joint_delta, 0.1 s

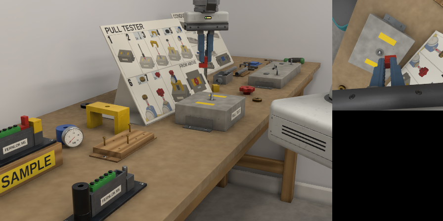R joints -40 11 125 -1 44 60, 366 250 187, 0 -1 -100, 33 94 -1, 9. Torso joints 498. Camera -588 860 362, 85 -44 -28, -46 -89 0

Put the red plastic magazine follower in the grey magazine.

R417508493506496512491
